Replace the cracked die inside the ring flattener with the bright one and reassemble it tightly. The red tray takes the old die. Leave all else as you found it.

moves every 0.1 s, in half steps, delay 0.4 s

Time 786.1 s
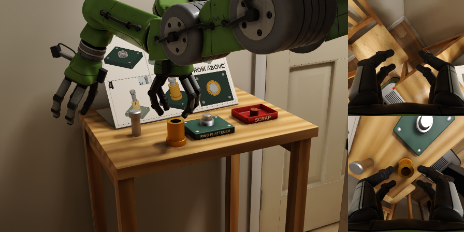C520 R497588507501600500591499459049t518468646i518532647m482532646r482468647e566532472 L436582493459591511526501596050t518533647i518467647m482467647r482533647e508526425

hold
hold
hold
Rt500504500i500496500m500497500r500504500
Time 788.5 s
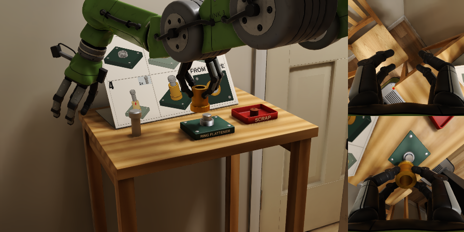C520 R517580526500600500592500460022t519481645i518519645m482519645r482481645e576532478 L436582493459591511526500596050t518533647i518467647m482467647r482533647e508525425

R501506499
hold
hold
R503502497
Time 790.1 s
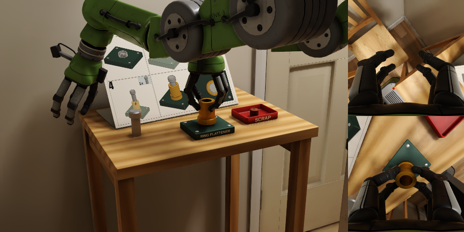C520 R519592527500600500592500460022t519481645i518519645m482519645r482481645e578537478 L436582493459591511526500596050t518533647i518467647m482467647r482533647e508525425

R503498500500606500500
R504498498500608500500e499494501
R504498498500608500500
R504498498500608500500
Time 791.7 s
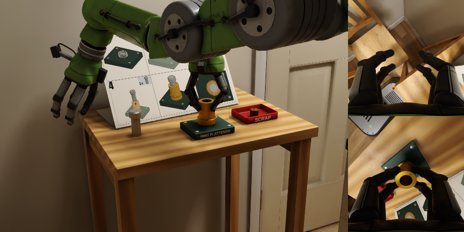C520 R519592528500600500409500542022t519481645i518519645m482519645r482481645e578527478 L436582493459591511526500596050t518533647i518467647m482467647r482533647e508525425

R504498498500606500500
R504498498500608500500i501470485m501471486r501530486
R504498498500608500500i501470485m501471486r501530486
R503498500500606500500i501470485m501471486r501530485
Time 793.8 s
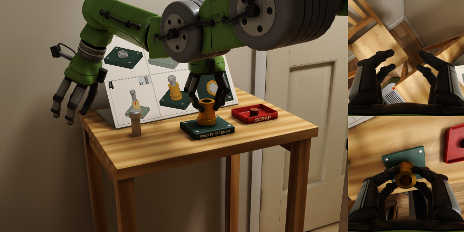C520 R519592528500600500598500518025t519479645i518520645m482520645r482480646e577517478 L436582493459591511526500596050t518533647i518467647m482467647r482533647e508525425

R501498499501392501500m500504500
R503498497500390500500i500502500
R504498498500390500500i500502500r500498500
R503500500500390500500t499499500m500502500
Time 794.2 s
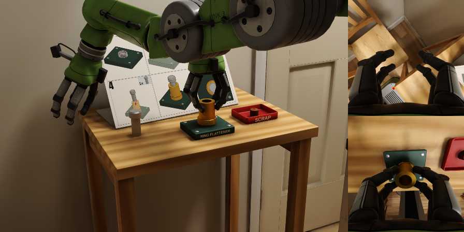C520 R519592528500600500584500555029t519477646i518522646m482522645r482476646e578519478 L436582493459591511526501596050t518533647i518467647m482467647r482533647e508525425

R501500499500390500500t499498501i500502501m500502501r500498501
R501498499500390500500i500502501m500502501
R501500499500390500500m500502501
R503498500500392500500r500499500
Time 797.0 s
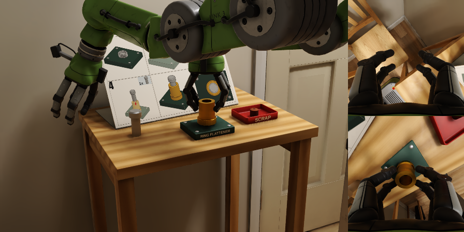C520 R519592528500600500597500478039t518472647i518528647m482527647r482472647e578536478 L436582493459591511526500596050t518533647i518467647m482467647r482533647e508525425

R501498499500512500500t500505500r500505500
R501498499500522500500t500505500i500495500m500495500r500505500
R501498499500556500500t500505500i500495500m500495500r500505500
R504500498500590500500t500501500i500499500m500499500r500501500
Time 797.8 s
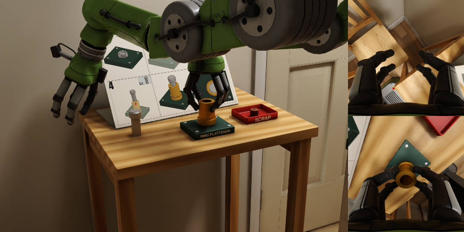C520 R519591528500600500579500439027t518479647i518522647m482522647r482478647e578534478 L436582493459591511526500596050t518533647i518467647m482467647r482533647e508525425

R503496500500608500500i500469485
R503496500500608500500m500469484
R504496498500608500500t499520491
R504496498500608500500
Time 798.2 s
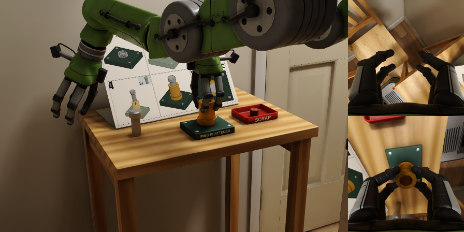C520 R519592528500600500509500400021t519482645i518519645m482519645r482481645e578531478 L436582493459591511526500596050t518533647i518467647m482467647r482533647e508525425

R503496500500608500500
R503496500500608500500
R503496500500608500500
R503496500500608500500e499492501
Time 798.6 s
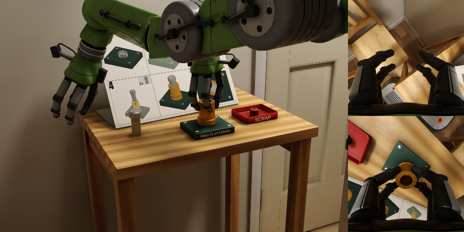C520 R519592528500600499442500419021t519482645i518519645m482519645r482481645e578529478 L435582493459591511526500596050t518533647i518467647m482467647r482533647e508525425

R503496500500608500500
R503496500500608500500
R503496500501608499500
R503496500501608499500
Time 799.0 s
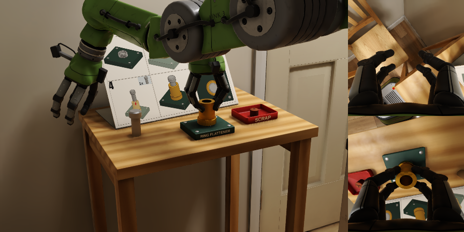C520 R519592528500600499400500497021t519482645i518519645m482519645r482481645e578526478 L436582493459591511526500596050t518533647i518467647m482467647r482533647e508525425

R503496500501608501500
R503496500501608501500
R503496500500608500500
R503496500500610500500e497492503
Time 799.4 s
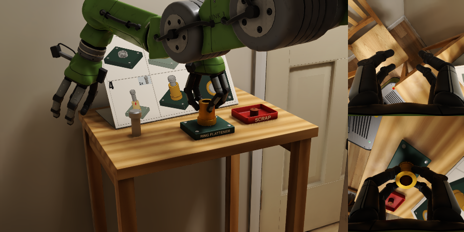C520 R519592528500600500429501571021t519482645i518519645m482519645r482481645e578523478 L436582493459591511526500596050t518533647i518467647m482467647r482533647e508526425

R503496500500608500500e500506500 Le499500501
R504496498500608500500
R504496498500608500500
R504498498500608500500
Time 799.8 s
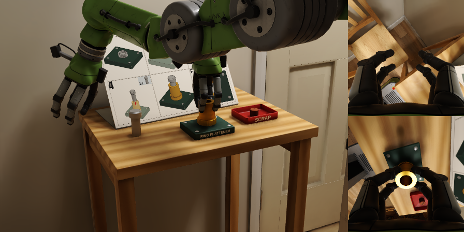C520 R519592528500600500504500600021t519482645i518519645m482519645r482481645e578520478 L436582493459591511526500596050t518533647i518467647m482467647r482533647e508526425

R504496498500608500500
R504496498500600500500
R503496500501562499500
R504496498501522499500
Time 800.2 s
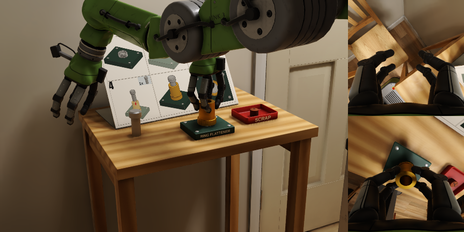C520 R519592528500600500568500573021t519482645i518519645m482519645r482481645e578519478 L435582493459591511526500596050t518533647i518467647m482467647r482533647e508525425

Ri501469485m501469485r501532484
hold
Rt499516493i501476490m501476490r501525489
R503496500500502500500t500506498i500491497m500491497r500509497
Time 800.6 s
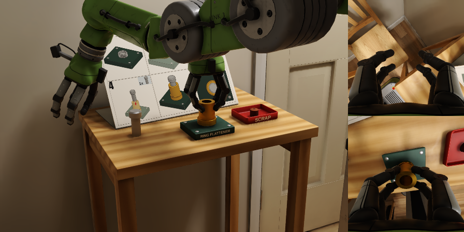C520 R519592528500600500597500523021t519482645i518519645m482519645r482481645e577516478 L435582493459591511526500596050t518533647i518467647m482467647r482533647e508526425

R503496500500504500500t500499500i500501500m500501500r500499500e499506501
R504496498500498500500t500499500i500501500m500501500r500499500e501512501 Le497502503
R503498500500482500500t500499500i500501500m500501500r500499500
R503498500500446500500t500499500i500502500m500502500r500499500
R503498497499410501500t500495500i500505500m500505500r500496500
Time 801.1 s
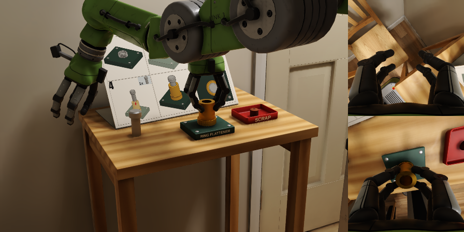C520 R519592528500600500598500521023t519480646i518520646m482520646r482479646e577516478 L436582493459591511526500596050t518533647i518467647m482467647r482533647e508526425

R503498497499394501500t499493500i500506500m500506500r500495500
R501500499500392500500t499493500
R503500500500390500500t499497501i500503501m500503501
R503500500500390500500
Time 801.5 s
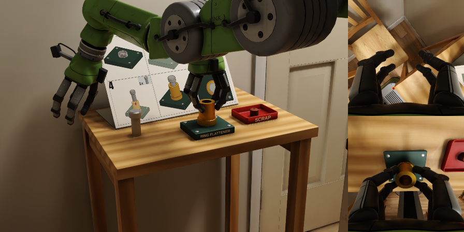C520 R519592528500600500582500557029t520478646i518523646m482523646r482476646e578519478 L436582493459591511526500596050t518533647i518467647m482467647r482533647e508526425

R501500499500392500500
R503498497500392500500
R503498497500390500500
R503500500500390500500
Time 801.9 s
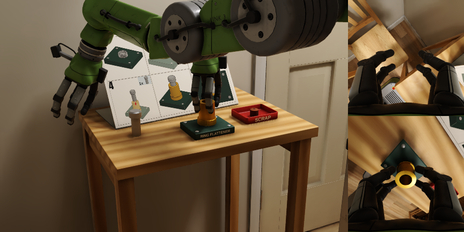C520 R519592528500600500515500599040t518472647i518528646m482528647r482472646e578522478 L436582493459591511526500596050t518533647i518467647m482467647r482533647e508526425

R501498499499392501500
R501498499499392501500
R503500500500392500500
R503498500500390500500
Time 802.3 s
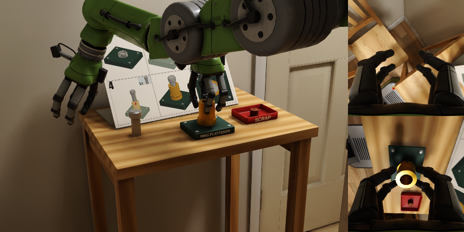C520 R519592528500600500437500578040t518472647i518528647m482528647r482472646e578524478 L436582493459591511526500596050t518533647i518467647m482467647r482533647e508526425

R501498499500390500500
R501498499500392500500
R501498499500392500500
R501498499500390500500
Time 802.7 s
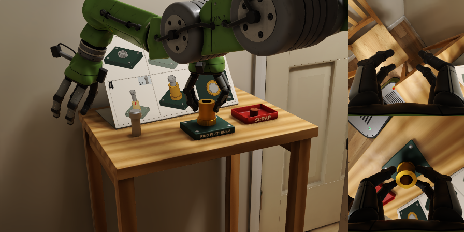C520 R519592528500600499400500507040t518472647i518528647m482528647r482472646e578527478 L436582493459591511526500596050t518533647i518467647m482467647r482533647e508526425

R501498499500390500500
R501500499500392500500
R504500498500392500500
R503498500501392501500
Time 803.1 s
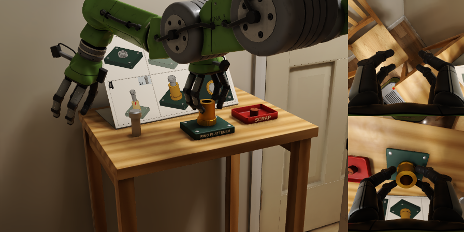C520 R519592528500600500427500431040t518472647i518528647m482528647r482472646e578530478 L436582493459591511526500596050t518533647i518467647m482467647r482533647e508526425

R503498500501392501500
R501498499500390500500
R501498499500390500500
R501498499500392500500
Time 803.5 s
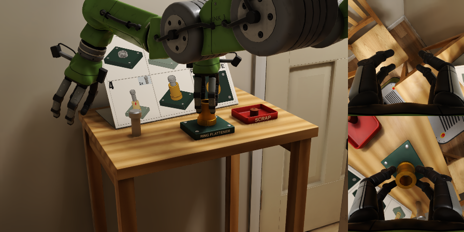C520 R519592528500600500501500400040t518472647i518528647m482528647r482472646e578533478 L436582493459591511526500596050t518533647i518467647m482467647r482533647e508526425

R501500499500392500500
R501500499500400500500
R504498498500436500500
hold
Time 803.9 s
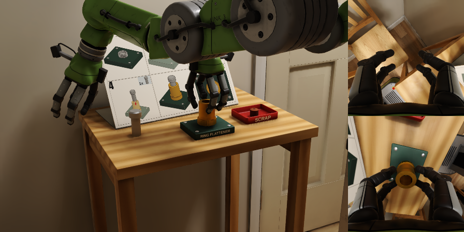C520 R519592528500600500567500426040t518472647i518528647m482528647r482472646e578534478 L436582493459591511526500596050t518533647i518467647m482467647r482533647e508526425

hold
hold
R501500499500504500500t500506500i500495500m500495500r500505500
R501500499500508500500r500509500
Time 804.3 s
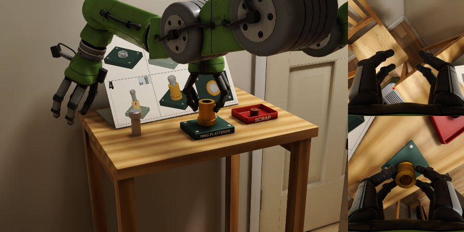C520 R519592528500600500597500475040t518472647i518528647m482528647r482472646e578537478 L436582493459591511526500596050t518533647i518467647m482467647r482533647e508526425

R501498499500512500500t500506500i500495500m500495500r500504500
R503498500500522500500t500505500i500495500m500495500r500504500
R503498500500556500500t500502500i500498500m500498500r500501500
R504500498500590500500t500510496i500486495m500486495r500515495
R504500498501604501500t500519491i500474488m500473488r500527488
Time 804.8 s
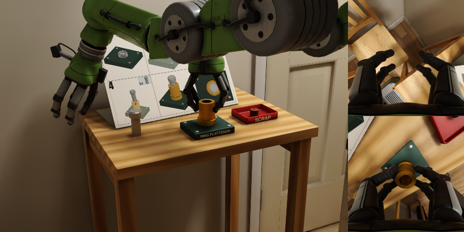C520 R519592528500600500596500471031t518477647i518524647m482524647r482477646e578536478 L436582493459591511526500596050t518533647i518467647m482467647r482533647e508526425

R503498500501606501500t500523489i500470485m500469484r500533484
R503496500500608500500m500470486
R503496500500610500500t499521490i500470485m500469485r500532484
R503496500500608500500r500532484
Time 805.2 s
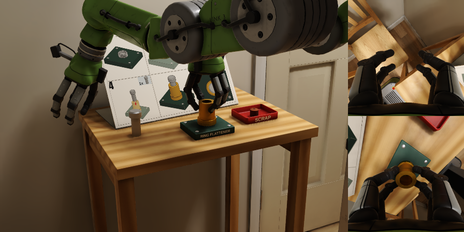C520 R519592528500600500571500429024t519480646i518520646m482520646r482479646e578534478 L436582493459591511526500596050t518533647i518467647m482467647r482533647e508526425

R503496500500606500500i500469485
R503496500500608500500r500532484
R503496500500608500500
R503496500500608500500
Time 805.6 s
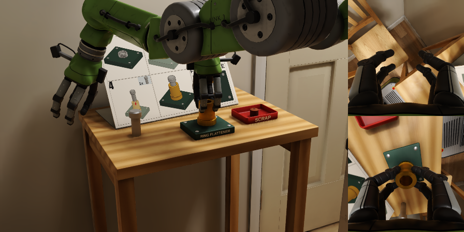C520 R519592528500600500507500400021t519482645i518519645m482519645r482481645e578532478 L435582493459591511526500596050t518533647i518467647m482467647r482533647e508526425

R503496500500608500500
R503496500500608500500
R503496500500608500500e499490501
R503496500500608500500
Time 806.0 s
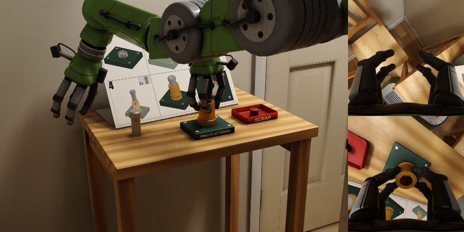C520 R519592528500600500426500433021t519482645i518519645m482519645r482481645e578528478 L436582493459591511526500596050t518533647i518467647m482467647r482533647e508526425

R503496500500608500500
R503496500500608500500
R503496500500608500500
R503496500500608500500
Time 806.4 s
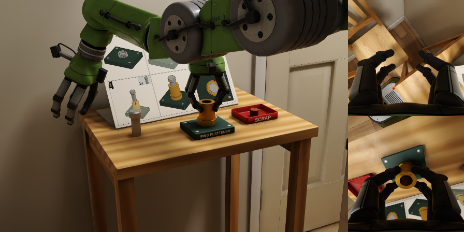C520 R519592528500600500400500509021t519482645i518519645m482519645r482481645e578526478 L436582493459591511526500596050t518533647i518467647m482467647r482533647e508526425

R503496500500608500500
R504496498500608500500e500498500
R504496498501608501500
R504496498500608500500
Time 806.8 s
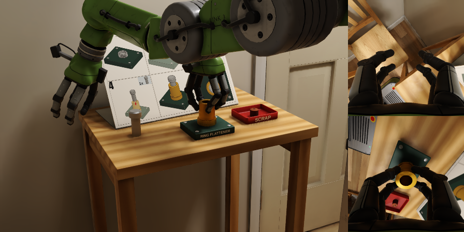C520 R519592528500600500430500572021t519482645i518519645m482519645r482481645e578523478 L436582493459591511526500596050t518533647i518467647m482467647r482533647e508526425

R503496500500608500500
R504496498500608500500
R504496498500608500500
R504496498500608500500
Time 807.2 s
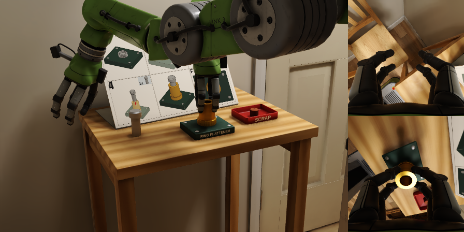C520 R519592528500600500515500599021t519482645i518519645m482519645r482481645e578520478 L435582493459591511526500596050t518533647i518467647m482467647r482533647e508526425

R504496498501600501500
R504496498500562500500
R504496498500522500500
Ri501470485m501469485r501533483
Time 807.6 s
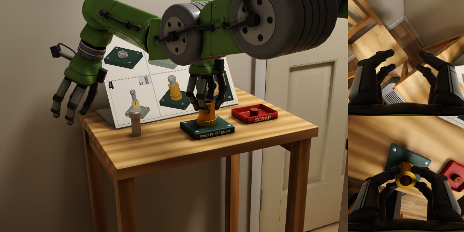C520 R519593528500600500576500565021t519482645i518519645m482519645r482481645e577517478 L435582493459591511526500596050t518533647i518467647m482467647r482533647e508526425

hold
Rt499516494i501477490m501476490r501526489
R504496498500502500500t500506498i500492497m500491497r500509497
R504496498500504500500t500499500i500501500m500501500r500499500e499510501 Le497498503
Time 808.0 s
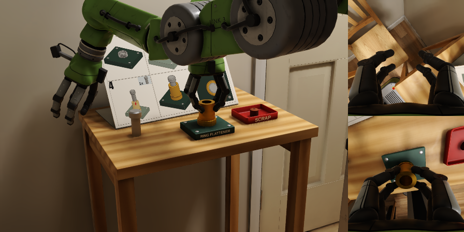C520 R519593528500600500598500522021t519482645i518518645m482519645r482481645e577515478 L435582493459591511526500596050t518533647i518467647m482467647r482533647e508526425

R503496500500496500500t500499500i500501500m500501500e500516500 Le497496503
R501496499500482500500t500499500i500501500m500502500r500499500
R501498499500446500500t500498500i500502500m500502500r500499500
R501498499500410500500t499495500i500505500m500505500r500497500
R504498498500392500500t499494500i500506500m500506500r500495500
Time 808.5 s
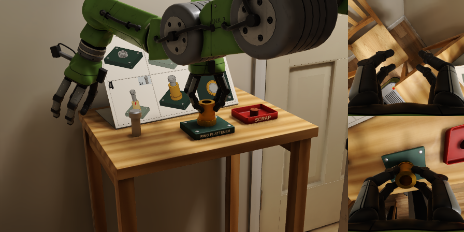C520 R519592528500600500598500520023t519480646i518520645m482520646r482479646e577516478 L436582493459591511526501596050t518533647i518467647m482467647r482533647e508526425

R504500498500390500500t499495500r500495500
R501500499500392500500i500503501m500503501
R501500499500392500500r500499501
R503498500499390501500
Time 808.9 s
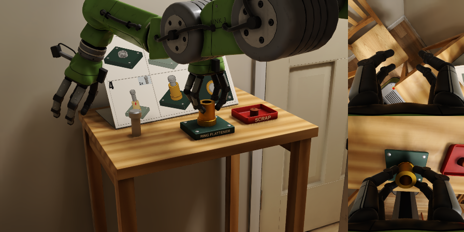C520 R519592528500600500577500564032t519476646i518524646m482524646r482476646e578519478 L436582493459591511526500596050t518533647i518467647m482467647r482533647e508526425

R503498500499390501500
R503500497500390500500
R501500499500390500500
R501498499500390500500
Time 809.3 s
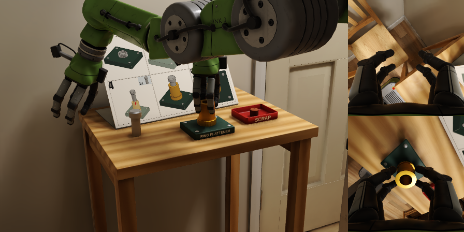C520 R519592528500600500515500599039t518472646i518528646m482528647r482472646e578521478 L436582493459591511526500596050t518533647i518467647m482467647r482533647e508526425

R501498499500392500500
R503500497500392500500
R503498500500390500500t500500501
R503498500500390500500
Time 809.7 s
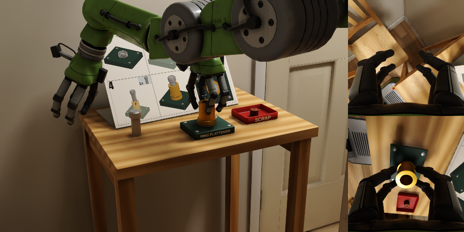C520 R519592528500600500437500578039t518472646i518528647m482528647r482472647e578524478 L436582493459591511526500596050t518533647i518467647m482467647r482533647e508526425

R501498499500390500500
R501498499500390500500
R501498499500390500500
R503500500500392500500
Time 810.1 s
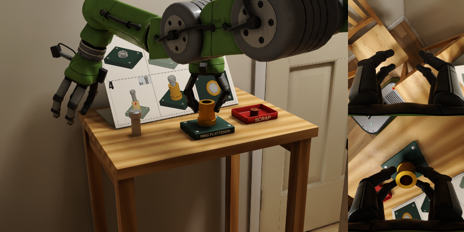C520 R519592528500600500400500496040t518472647i518528647m482528647r482472647e578528478 L436582493459591511526500596050t518533647i518467647m482467647r482533647e508526425

R503498500500392500500
R501498499500392500500
R501498499500390500500
R501500499500390500500
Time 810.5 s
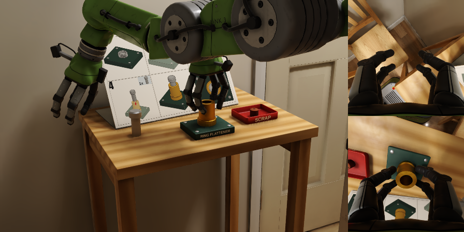C520 R519592528500600500435500424040t518472647i518528647m482528647r482472647e578531478 L436582493459591511526500596050t518533647i518467647m482467647r482533647e508526425

R503498500500392500500
R501498499500392500500
R504498498500390500500
R503500497500390500500
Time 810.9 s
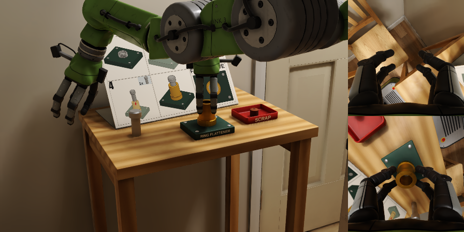C520 R519592528501600500512500401040t518472647i518528647m482528647r482472647e578533478 L436582493459591511526500596050t518533647i518467647m482467647r482533647e508526425

R501498499500398500500
R501498499499438501500
R503498500499478501500
hold
